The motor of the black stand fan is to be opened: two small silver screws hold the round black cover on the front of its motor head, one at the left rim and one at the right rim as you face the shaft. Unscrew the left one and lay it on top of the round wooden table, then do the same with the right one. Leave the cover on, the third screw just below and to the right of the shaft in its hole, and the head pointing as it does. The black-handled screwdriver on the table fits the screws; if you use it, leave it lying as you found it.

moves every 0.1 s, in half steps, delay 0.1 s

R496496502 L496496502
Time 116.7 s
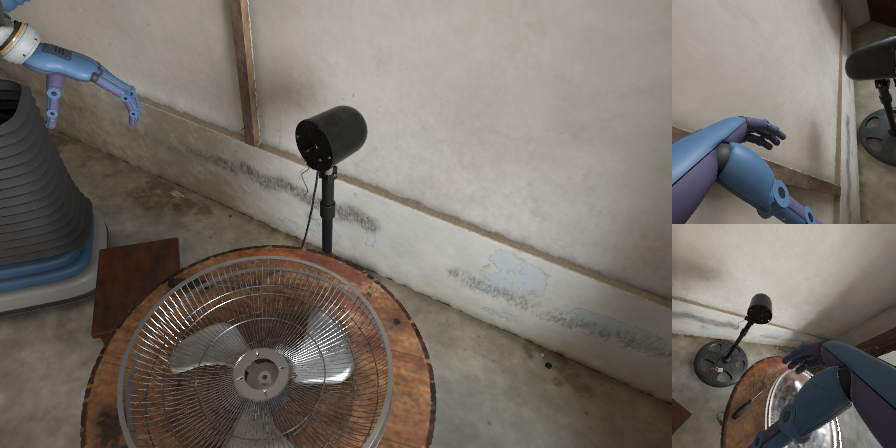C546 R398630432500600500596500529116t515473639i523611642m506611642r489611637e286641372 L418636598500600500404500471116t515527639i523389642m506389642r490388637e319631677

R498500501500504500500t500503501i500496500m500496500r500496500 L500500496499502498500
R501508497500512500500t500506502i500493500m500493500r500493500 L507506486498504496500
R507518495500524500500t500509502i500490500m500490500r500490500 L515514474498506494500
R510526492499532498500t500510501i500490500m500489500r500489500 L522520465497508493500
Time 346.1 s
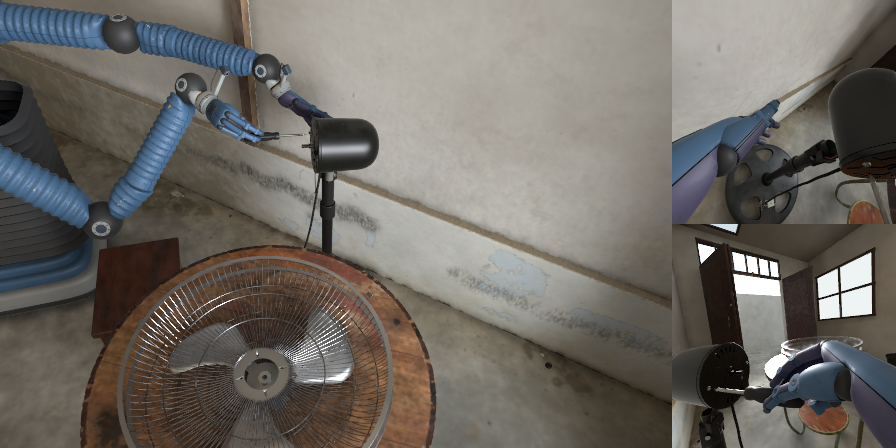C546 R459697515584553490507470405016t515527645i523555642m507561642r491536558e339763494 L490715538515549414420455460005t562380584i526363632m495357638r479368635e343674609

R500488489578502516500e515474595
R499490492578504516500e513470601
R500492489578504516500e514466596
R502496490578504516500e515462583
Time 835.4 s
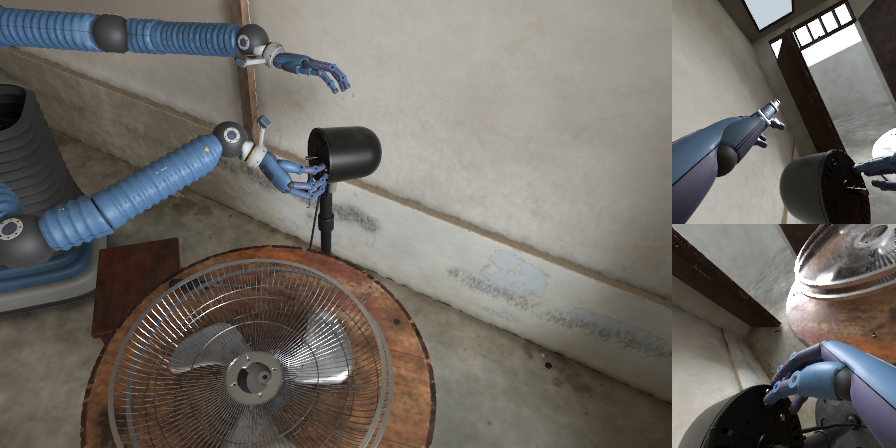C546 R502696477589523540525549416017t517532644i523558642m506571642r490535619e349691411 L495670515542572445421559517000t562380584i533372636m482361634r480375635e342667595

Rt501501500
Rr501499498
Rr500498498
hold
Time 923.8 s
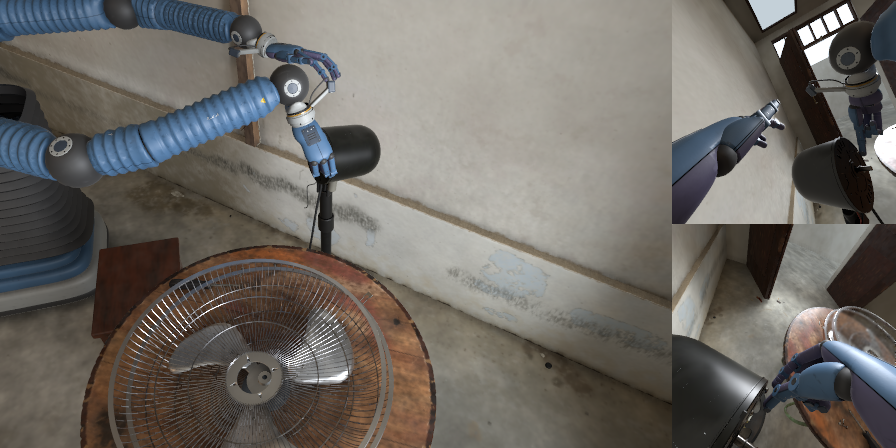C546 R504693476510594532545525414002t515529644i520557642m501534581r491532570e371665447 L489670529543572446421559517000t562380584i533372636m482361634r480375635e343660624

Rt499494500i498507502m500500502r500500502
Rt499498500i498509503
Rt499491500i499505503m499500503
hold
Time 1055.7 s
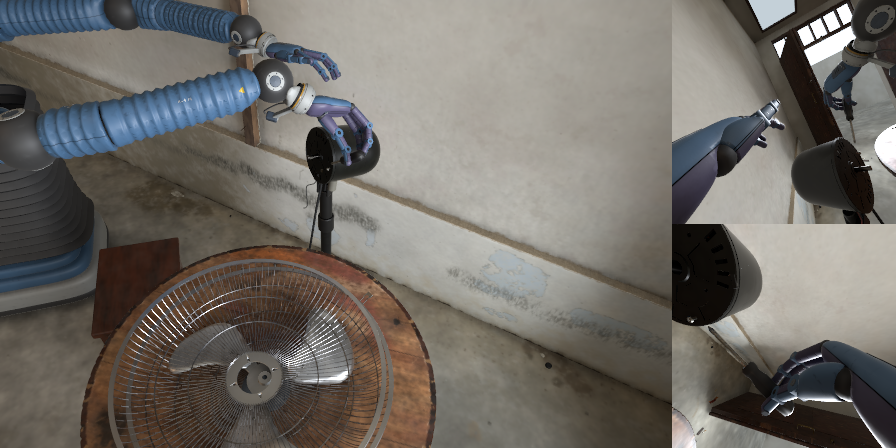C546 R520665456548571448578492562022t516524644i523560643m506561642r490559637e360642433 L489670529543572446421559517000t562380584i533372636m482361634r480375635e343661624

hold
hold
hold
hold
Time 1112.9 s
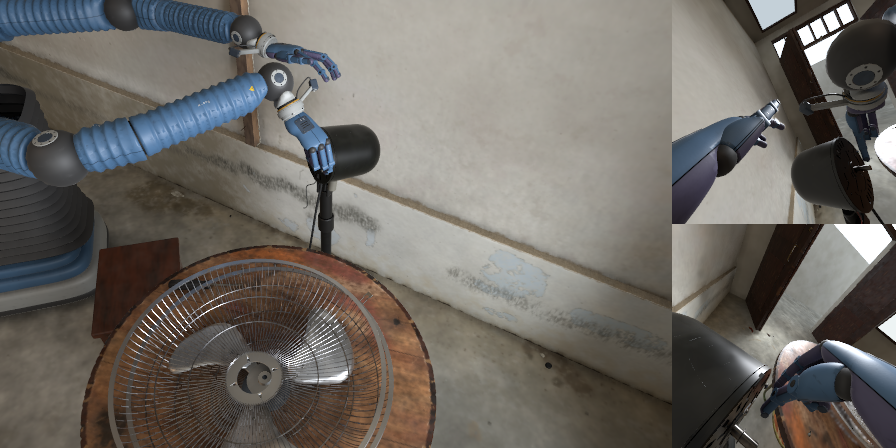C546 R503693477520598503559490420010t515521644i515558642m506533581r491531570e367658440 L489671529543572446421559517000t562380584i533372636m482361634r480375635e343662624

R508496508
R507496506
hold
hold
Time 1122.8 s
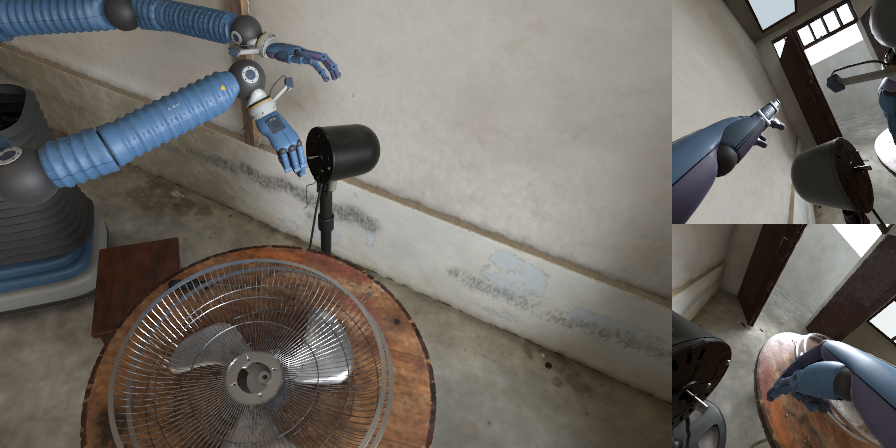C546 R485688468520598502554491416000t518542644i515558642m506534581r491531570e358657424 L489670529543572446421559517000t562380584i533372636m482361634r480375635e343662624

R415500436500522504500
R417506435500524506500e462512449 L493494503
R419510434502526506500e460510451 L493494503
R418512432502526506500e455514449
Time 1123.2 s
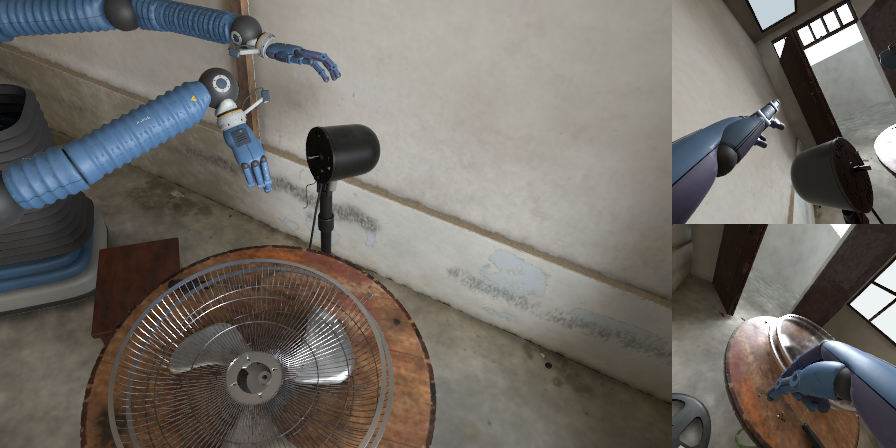C546 R468689454518598499540492409000t518542644i515558642m506534581r491531570e347659409 L489671529543572446421559517000t562380584i533372636m482361634r480375635e343662624

R420512431502526506500e457516453
R420516431501526508500e456518456
R420518431502526510500e454518456
R421516433504524509500
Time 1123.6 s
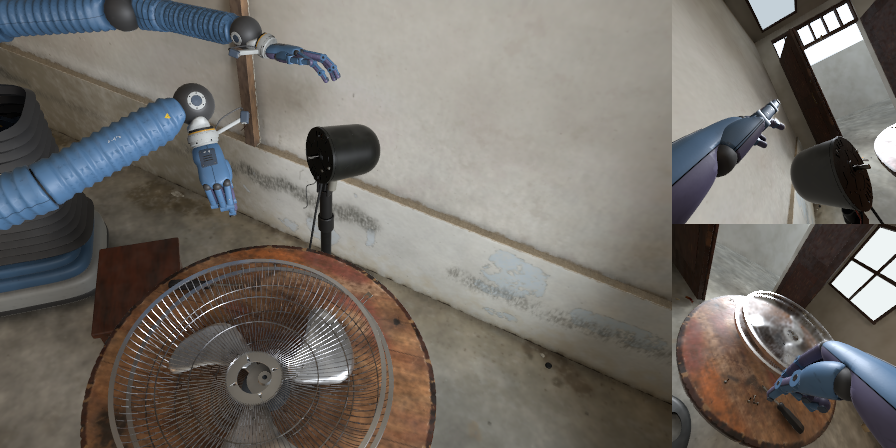C546 R451693439515599498522494403000t517542644i515558642m506534581r491531570e336662398 L489671529543572446421559517000t562380584i533372636m482361634r480375635e343662624

R422524432504524509500 L494496500
R428538436504522509500
R436550440504520509500
R444554447503518507500
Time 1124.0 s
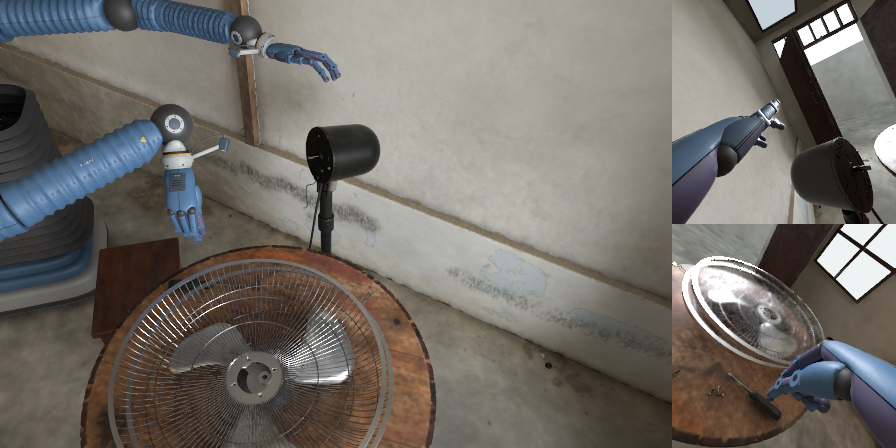C546 R435700425509600499506498400000t517542644i515558642m506534581r491531570e325666388 L489671529543572446421559517000t562380584i533372636m482361634r480375635e343662624

R451550455501514508500
R462538466500510506500
R476524478502506504500
R487510488501504502500
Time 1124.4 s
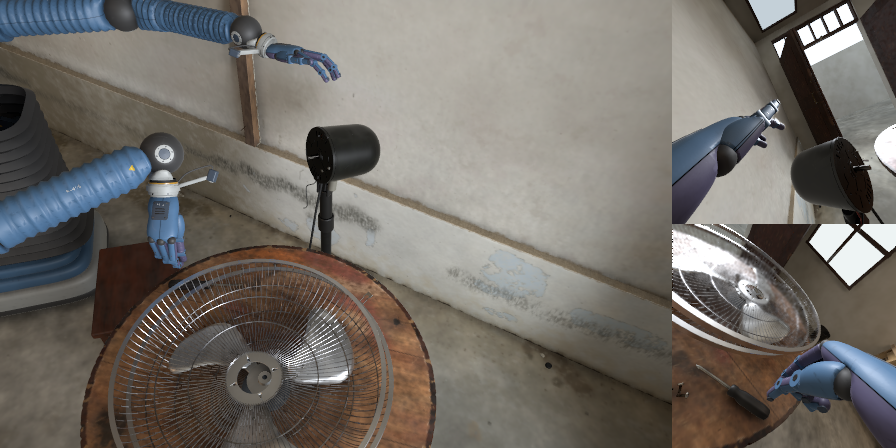C546 R426711416504600499496499400000t517542644i515558642m506534581r491531570e316669382 L489671529543572446421559517000t562380584i533372636m482361634r480375635e343662624

hold
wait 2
Rt499498500i500502500m500500501
Rt499484503i500514503m499501512r500499506
Rt498460502i502529504m498516539r499504531
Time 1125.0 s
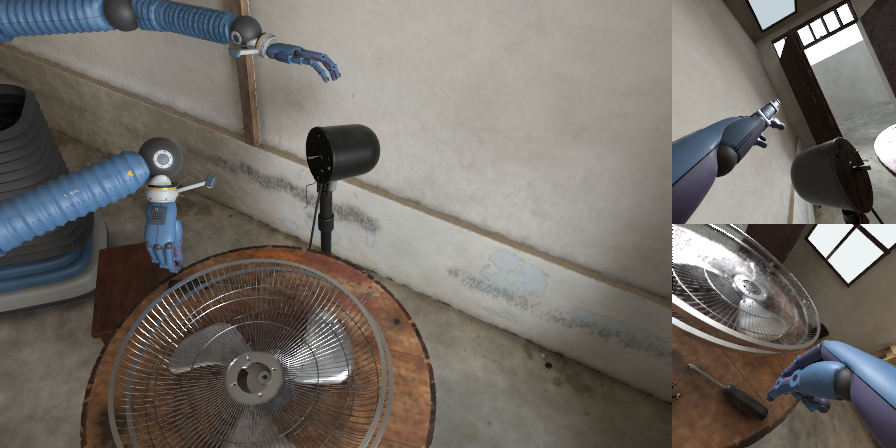C546 R425712415503600500495500400000t517542644i515558642m506534581r491531570e315670381 L489671529543572446421559517000t562380584i533372636m482361634r480375635e343662624

Rt497444497i503535502m498550556r497529557
Rt499451494i505530499m499565547r497567558
Rt500472494i506523497m501551521r499568535
Rt500487496i505516497
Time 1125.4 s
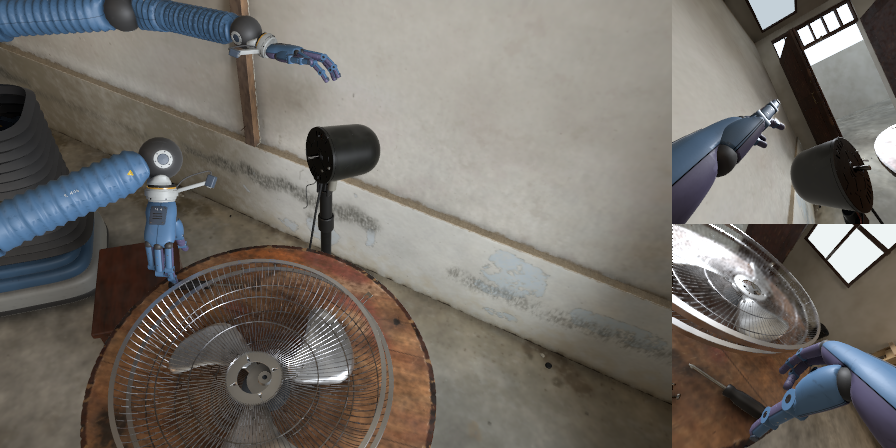C546 R425712415503600499495500400082t515489644i518595645m504577639r488559629e315670381 L489671529543572446421559517000t562380584i533372636m482361634r480375635e343662624

Rt500492497m502516499r501517499
Rr500512499
Ri500501500r500509499
Rm500502500
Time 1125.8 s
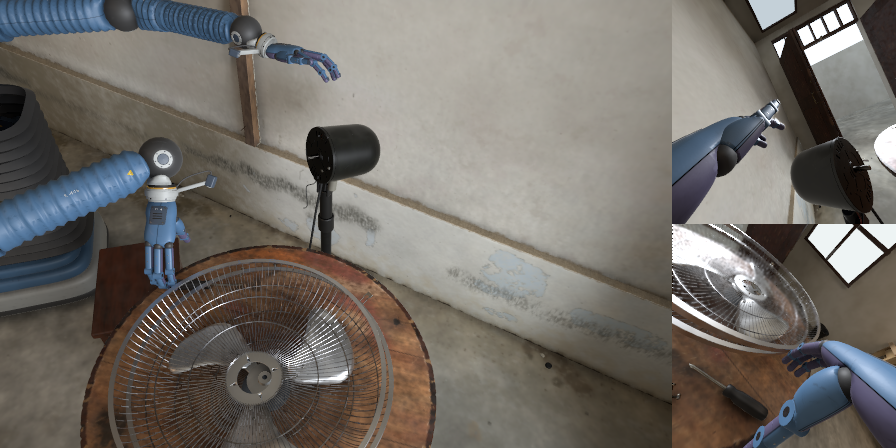C546 R425712415503600499495500400116t515475639i523611642m506609642r489606638e315670381 L489671529543572446421559517000t562380584i533372636m482361634r480375635e343662624

hold
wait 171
R498500501t500508502i500499500m500498500r500498500
R498506501t500511502i500495500m500495500r500495500
R498512501t499513502i500492500m500491500r500492500
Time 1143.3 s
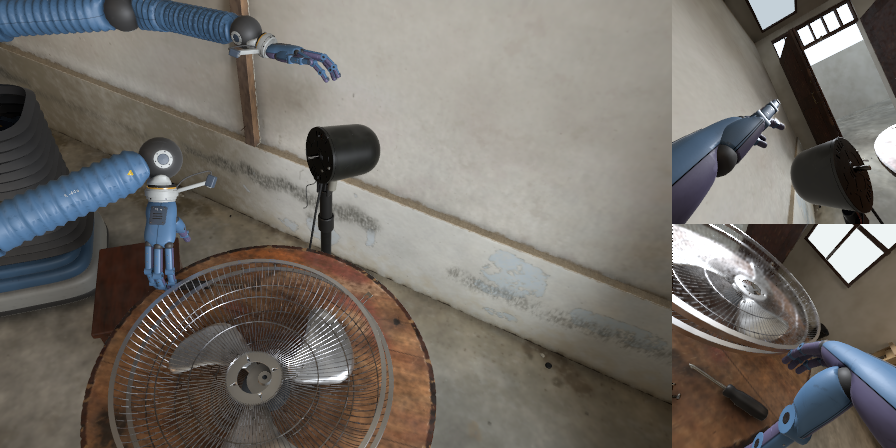C546 R425712415504600500495500400116t516475639i523611642m506610642r489611637e315670381 L489671529543572446421559517000t562380584i533372636m482361634r480375635e343662624

R498516501t499509503i500490500m500490500r500490500
R497518499t500511501i500489500m500489500r500489500e503500501
R497518499t500512501i500489500m500489500r500489500e503496501
R498518501t500511500i500489500m500489500r500489500e506502504
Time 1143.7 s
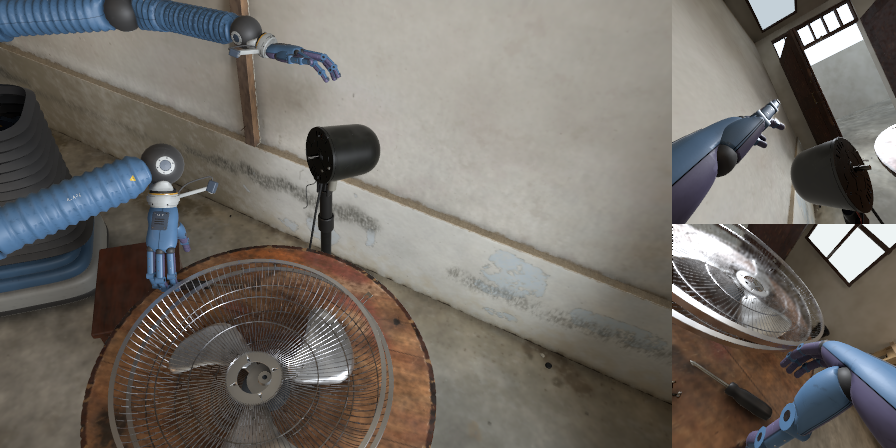C546 R425717415503600499495500400095t515489643i523599642m506599642r489600637e315670381 L489671529543572446421559517000t562380584i533372636m482361634r480375635e343662624

R498518501t500504500i500489500m500489500r500489500
R498518501t500502500i500489500m500489500r500489500
R498518501i500489500m500489500r500489500
R498518501i500490500m500489500r500489500
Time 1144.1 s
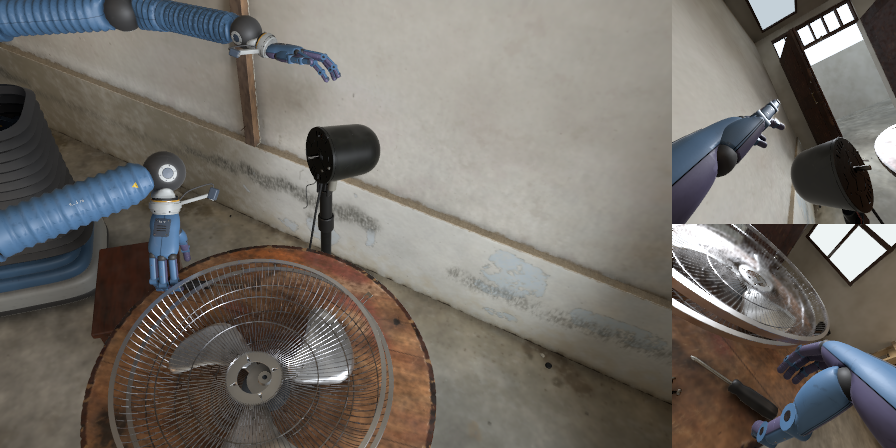C546 R425721415503600499495500400072t515497645i523585642m506585642r489586637e314671381 L489671529543572446421559517000t562380584i533372636m482361634r480375635e343662624

R498518501t500505498i500495500m500495500r500495500
R498518501t500505500i500495500m500496500r500496500
R498518501t500505501
R498516501t500505501i500498500
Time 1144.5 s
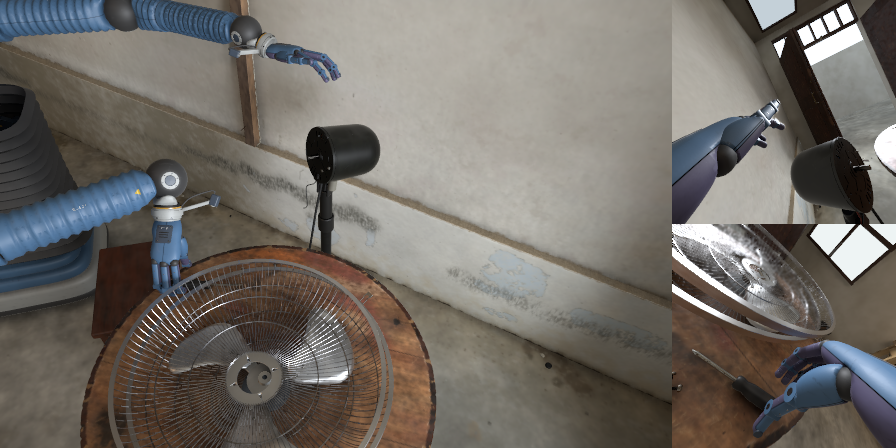C546 R425726414503600499495500400059t515502643i523576642m506575642r489576637e314672381 L489671529543572446421559517000t562380584i533372636m482361634r480375635e343662624

R496514502t500505501
R496510502
R498504501t500504501i500497500m500499500
Rt500500499i500501500m500500501
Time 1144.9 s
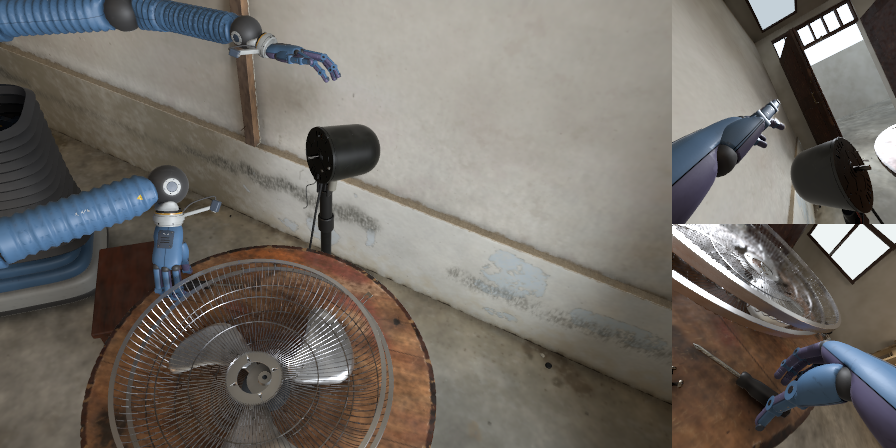C546 R425730414503600499495500400051t515507644i523574642m506574642r489575637e314672381 L489671529543572446421559517000t562380584i533372636m482361634r480375635e343662624

R499496503t500501500i500499500m500499500
Ri500502500m500501500
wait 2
R498498501
R498500501
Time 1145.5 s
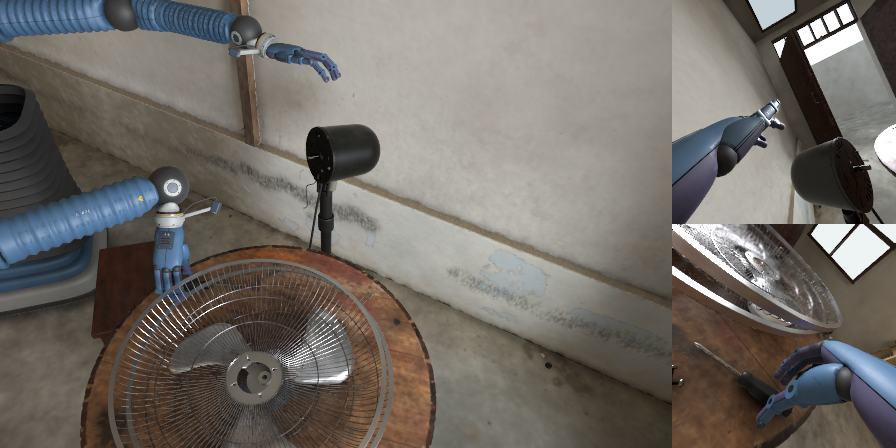C546 R425731415504600499495500400050t515509644i523574642m506574642r489575637e314673381 L489671529543572446421559517000t562380584i533372636m482361634r480375635e343662624

R498504501
R498504501
R498504501
R496502502
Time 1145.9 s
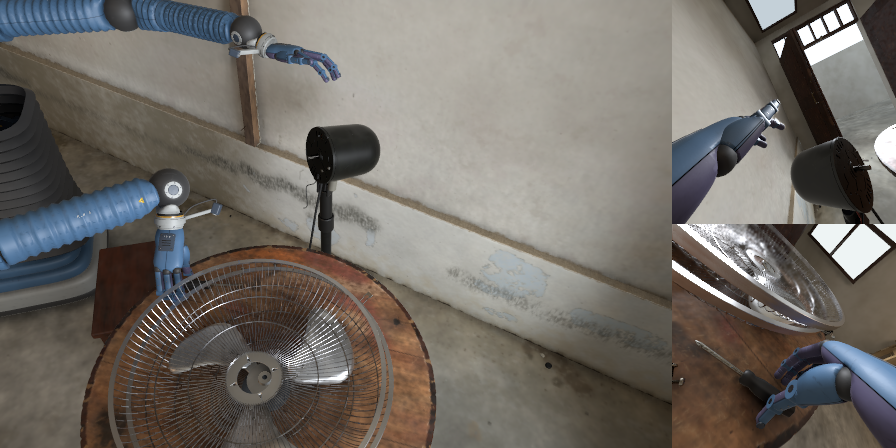C546 R425732414504600499495500400050t515509644i523574642m506574642r489575637e314673381 L489671529543572446421559517000t562380584i533372636m482361634r480375635e343662624

R496500502
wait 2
Rt500501500i500498500m500498500r500498500
Rt500504500i500495500m500495500r500495500
Ri500495500m500495500
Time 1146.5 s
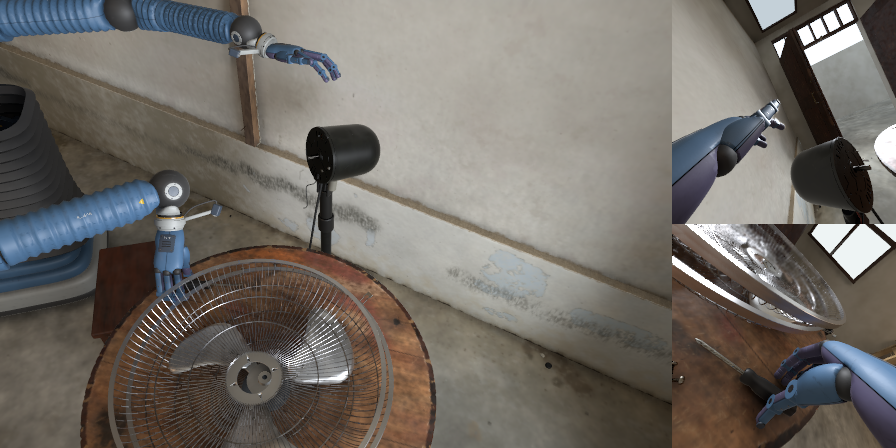C546 R425733415504600499495500400049t515509644i523573642m506573642r489574637e314673381 L489671529543572446421559517000t562380584i533372636m482361634r480375635e343662624

Rt500504500i500495500m500495500r500495500
Rt500505500i500495500m500495500r500495500
Rt500505500i500495500m500495500r500495500
Rt500505500i500495500m500495500r500495500
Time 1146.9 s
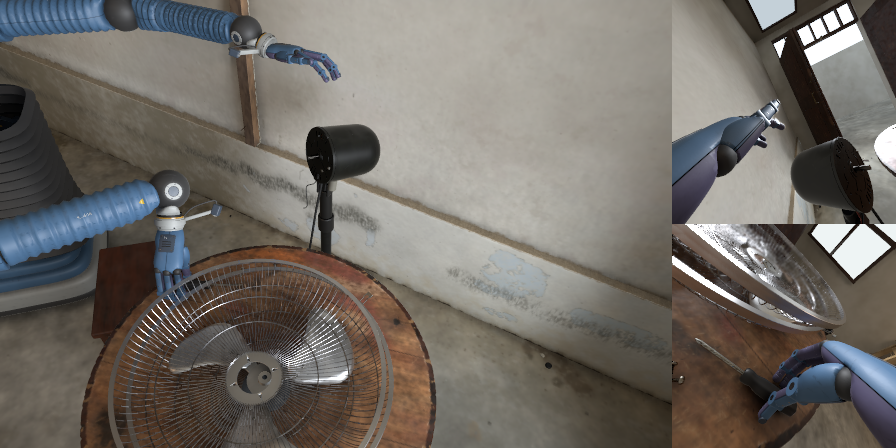C546 R425733415504600499495500400036t515515644i523566642m506566642r489567637e314673381 L489671529543572446421559517000t562380584i533372636m482361634r480375635e343662624

Rt499505500i500495500m500495500r500495500
Rt499505500i500495500m500495500r500495500
Rt499500500i500495500m500498500r500495500
Rt500501500i500499499r500499500
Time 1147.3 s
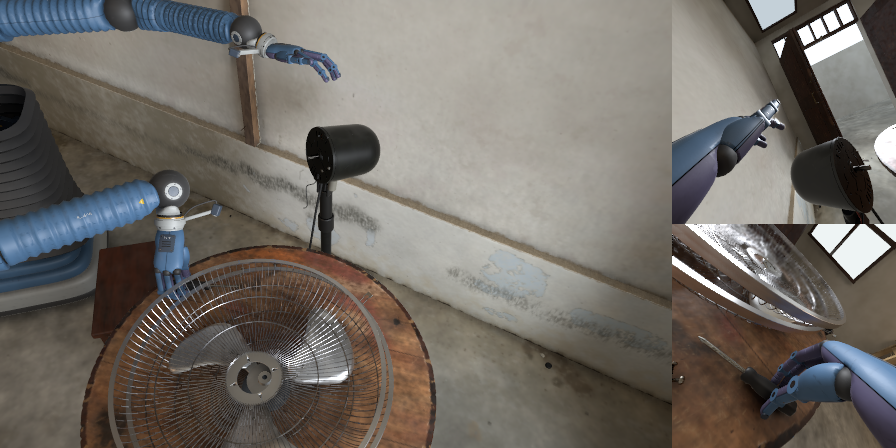C546 R425733415504600499495500400027t515520644i523561643m506561643r489562638e314673381 L489671529543572446421559517000t562380584i533372636m482361634r480375635e343662624

Rt500513500i499495497m500497498r500498499
Rt501526499i498490495m500494497r500497499
Rt502534498i498485495m500492497
Rt502531498i498484495m500491497
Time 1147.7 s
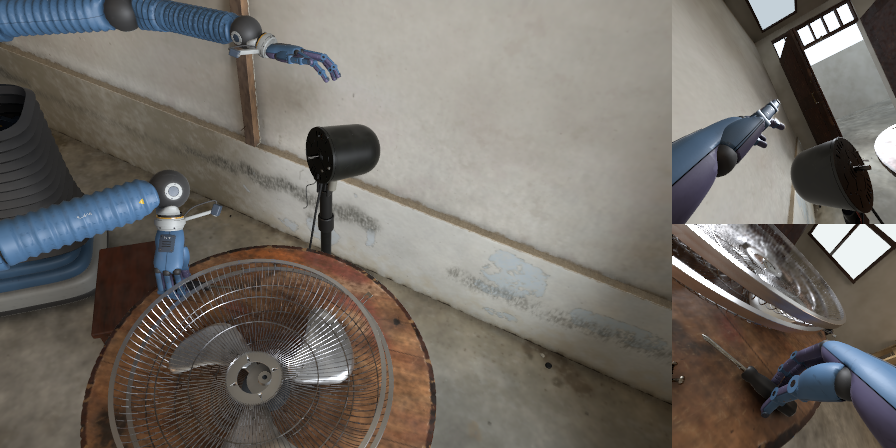C546 R425733415503600499495500400024t515522644i523560642m506561642r489561637e314673381 L489671529543572446421559517000t562380584i533372636m482361634r480375635e343662624

Rt501531497i498483494m500490496r501496498
Rt501530497r501495498
hold
Rr500496499
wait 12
R493480516
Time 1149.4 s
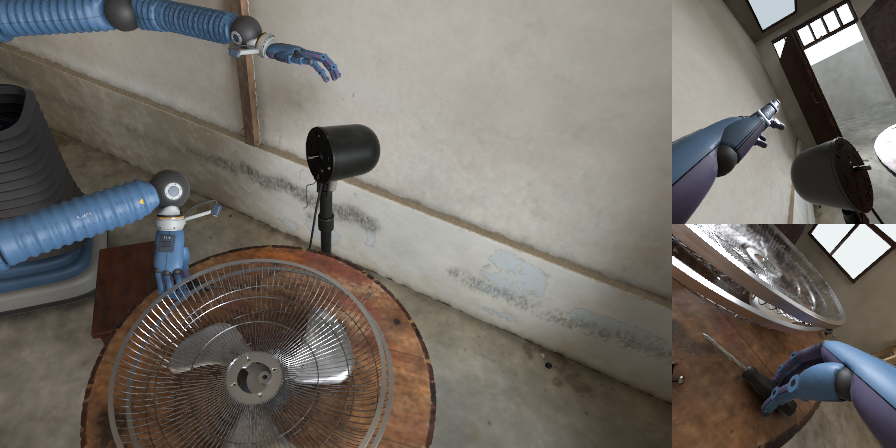C546 R425733415503600499495500400022t515523644i523560642m507560642r489561637e314673381 L489671529543572446421559517000t562380584i533372636m482361634r480375635e343662624

R488460535
R484440556500498500500
R484426567500496500500e526484515
R495410556503490501500e527478517
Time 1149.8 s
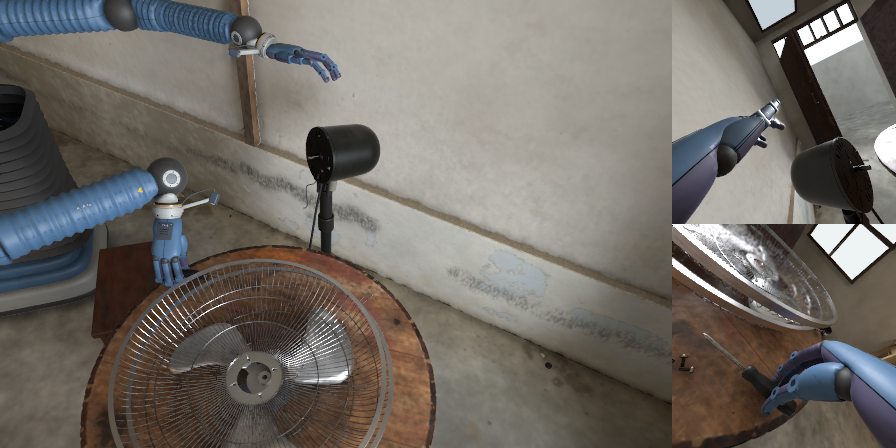C546 R423727421504600500496500400022t515523644i523560642m507560642r489561637e316672382 L489671529543572446421559517000t562380584i533372636m482361634r480375635e343662624

R508396536503486503500e527476517
R514400523503486503500e524470516
R511412517503488503500e521462513
R516412517503486501500e518456517 Le503510481
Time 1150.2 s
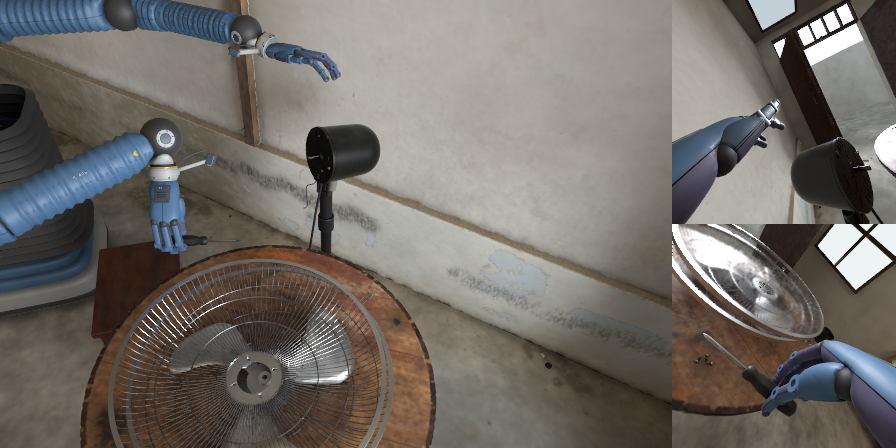C546 R424708430502600502504501400022t515523644i523560642m507560642r489561637e320667384 L489671529543572446421559517000t562380584i533372636m482361634r480375635e343662624

R524410521501480502500e524462521
R533418521502472504500e526472522
R543438519502466504500
R547454515502464504500
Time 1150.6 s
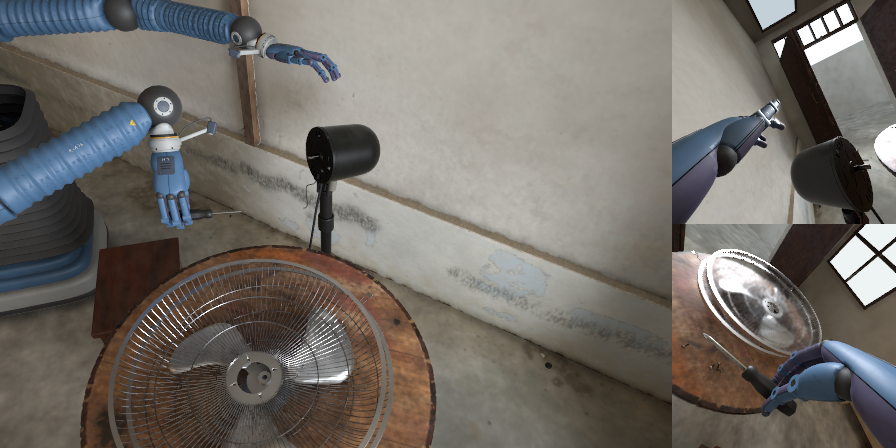C546 R429691434499600503519504402022t515523644i523560642m507560642r489561637e324658388 L489671529543572446421559517000t562380584i533372636m482361634r480375635e343662624

R549468514502462504500
R550468516499462503500
R548464517498462501500 L494494502
R549462519496462500500e525482524
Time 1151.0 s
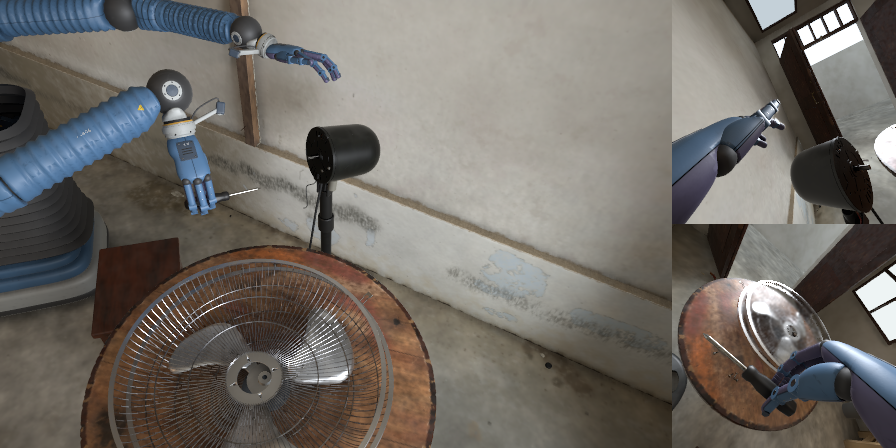C546 R440683437495600503545506411022t515523644i523560642m507560642r489561637e329655392 L489671528543572446421559517000t562380584i533372636m482361634r480375635e343662624

R548464517496462500500e523482523
R548466517496462500500
R547466515493462499500
R548466517490462498500
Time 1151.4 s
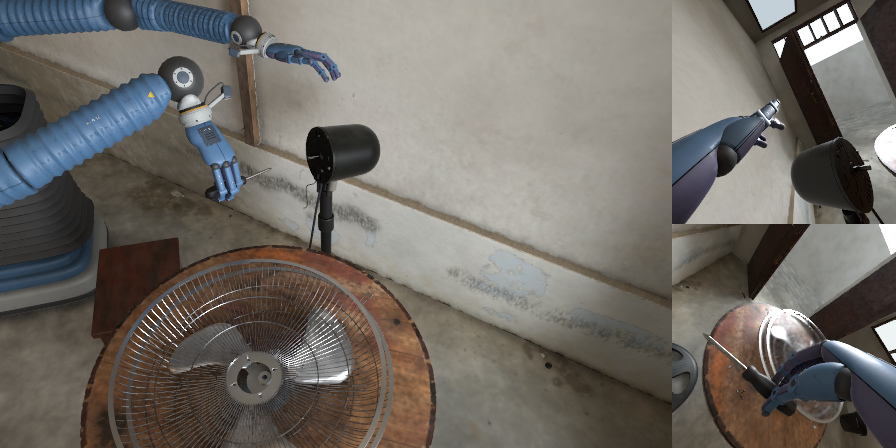C546 R451677440493600499568504427022t515523644i523560642m507560642r489561637e333651397 L489671529543572446421559517000t562380584i533372636m482361634r480375635e343662624

R546464518490464496500
R547466520490464496500
R546466518488464496500e527486530
R546468518488464496500e525486529
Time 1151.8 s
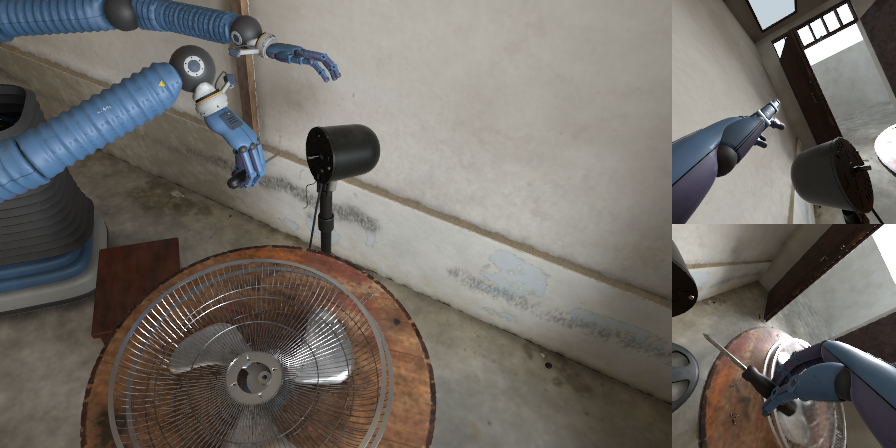C546 R462670443496599490585498448022t515523644i523560642m507560642r489561637e338648402 L489671529543572446421559517000t562380584i533372636m482361634r480375635e343662624

R544472517487464495500e521490524
R539480512484466493500
R539484510482466494500
R541486509482466494500
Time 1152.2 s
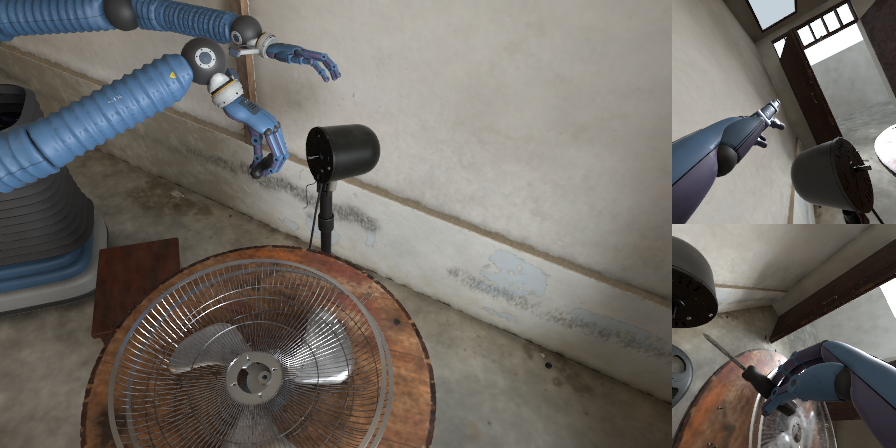C546 R472665445502598479596492472022t515523644i523560642m507560642r489561637e342645406 L489670529543572446421559517000t562380584i533372636m482361634r480375635e343662624

R540486507482468492500
R538486508481468491500
R536486509479468491500
R538488508479470491500
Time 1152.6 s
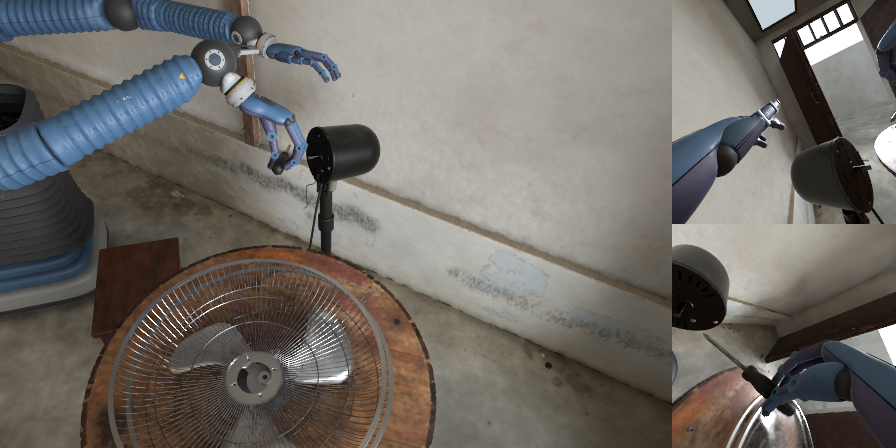C546 R482664446513594468599486498022t515523644i523560642m507560642r489561637e344645409 L490671529543572446421559517000t562380584i533372636m482361634r480375635e343662624

R538488508477470490500e513502516
R537490506476472488500e510500513
R535488507476472488500
R536486509476472488500
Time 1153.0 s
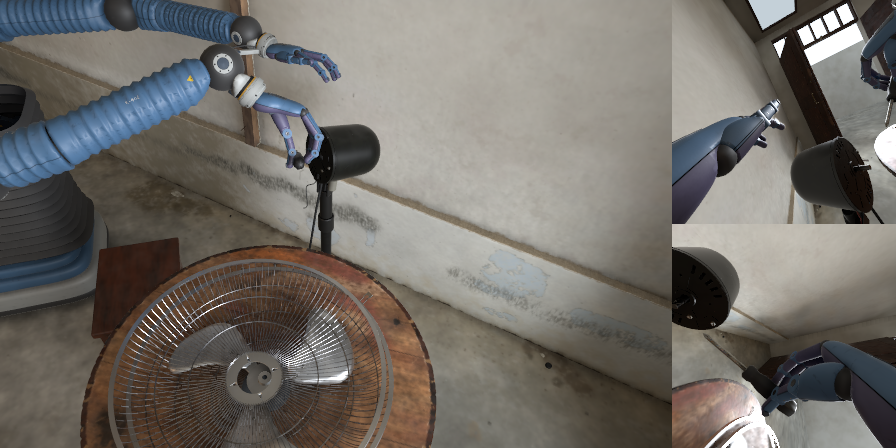C546 R491662447527586457596482522022t515523644i523560642m507560642r489561637e346645411 L490671529543572446421559517000t562380584i533372636m482361634r480375635e343662624

R536490509476472488500
R535492507474474489500
R537492506473476487500
R541496516476478488500
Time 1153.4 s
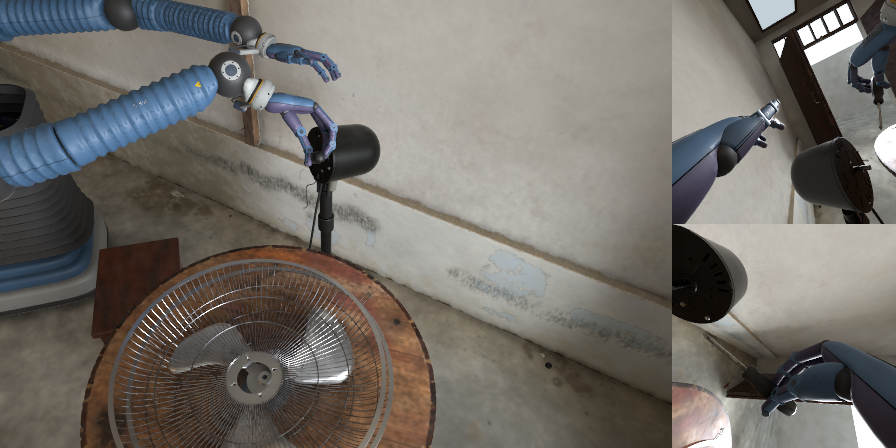C546 R501660448542575449588481544022t515523644i523560642m507560642r489561637e348646413 L489671529543572446421559517000t562380584i533372636m482361634r480375635e343662624

R548510532484486492500i498484494m499491497e539506547
R549520545e544504560
R538520540497498499500
R524510527
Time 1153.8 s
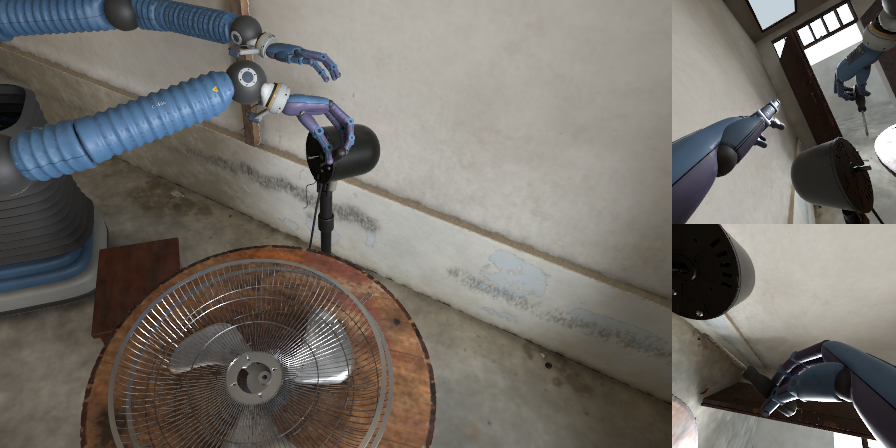C546 R512662453552566445581483556022t515523644i523560642m506561642r489561637e354646421 L489671529543572446421559517000t562380584i533372636m482361634r480375635e343662624

hold
hold
R496496502
hold
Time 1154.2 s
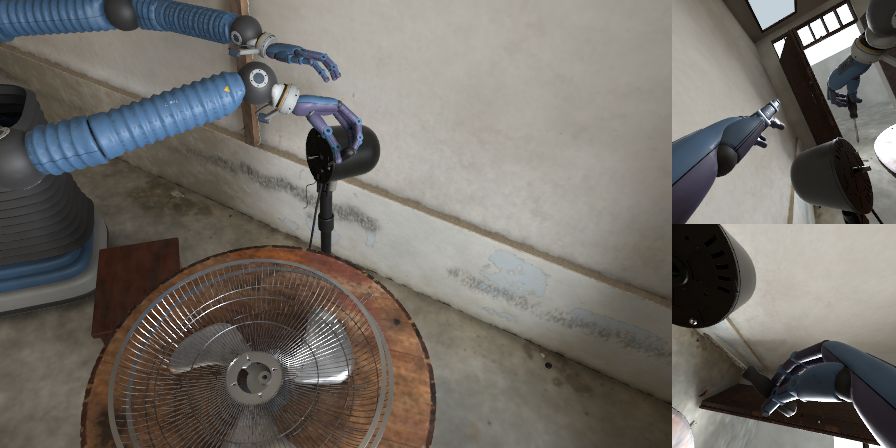C546 R515664456552565445581483556022t515523644i523560642m506561642r489561637e356646424 L489670528543572446421559517000t562380584i533372636m482361634r480375635e343662624

hold
R496494502
hold
R496494502
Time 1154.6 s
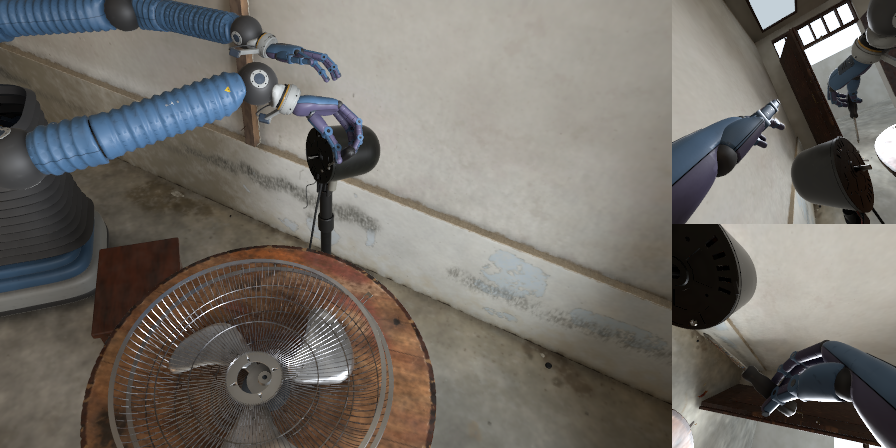C546 R515665456552565445581483556022t515523644i523560642m506561642r489561637e356647424 L490671529543572446421559517000t562380584i533372636m482361634r480375635e343662624

R497496503
R499500507
R499500507501500497500
R499502509
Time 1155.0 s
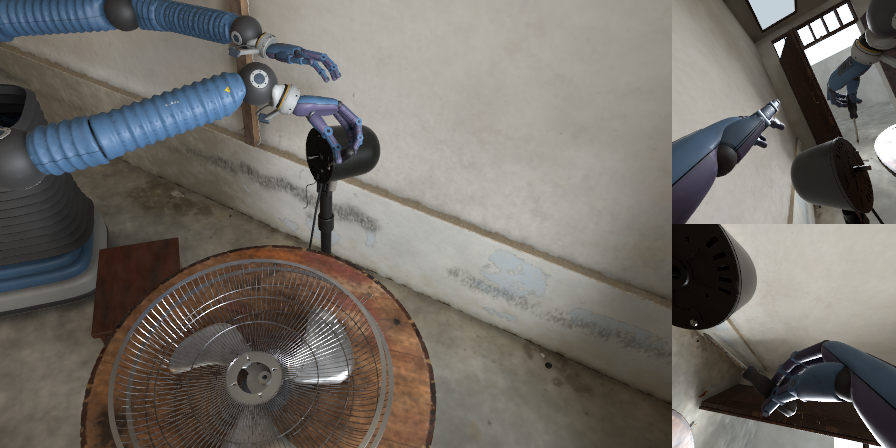C546 R515665457552565445581483556022t515523644i523560642m506561642r489561637e356647425 L489671529543572446421559517000t562380584i533372636m482361634r480375635e343662624

R499502507
R499502509500502500500
R499500509
R499500509
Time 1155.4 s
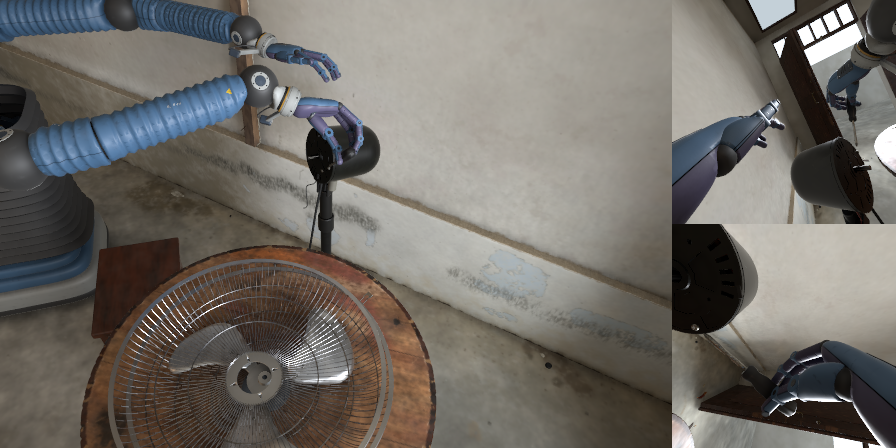C546 R516667458552565445581482556022t515523644i523560642m506561642r489561637e357647425 L489671529543572446421559517000t562380584i533372636m482361634r480375635e343662624

R499500507499500498500
hold
hold
hold
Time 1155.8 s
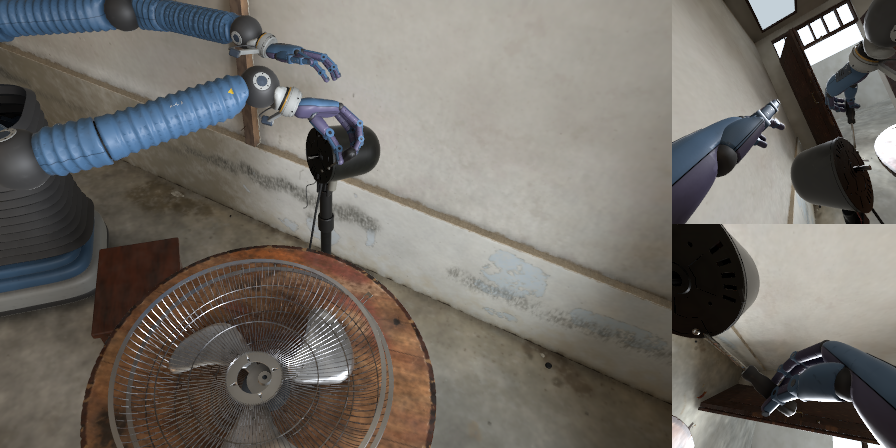C546 R516668459553565445581481555022t515523644i523560642m506561642r489561637e357648426 L489671529543572446421559517000t562380584i533372636m482361634r480375635e343662624

hold
R496494502
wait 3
R499496503
hold
R500496504
hold
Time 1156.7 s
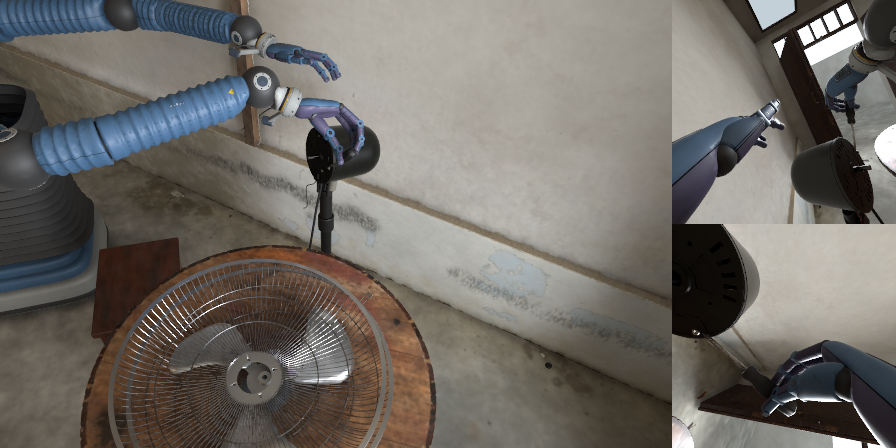C546 R516668459553565445581481555022t515523644i523560642m506561643r489561637e358648426 L490671529543572446421559517000t562380584i533372636m482361634r480375635e343662624

hold
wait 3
R494494502501502497500
R492496501
R490498502503504497500
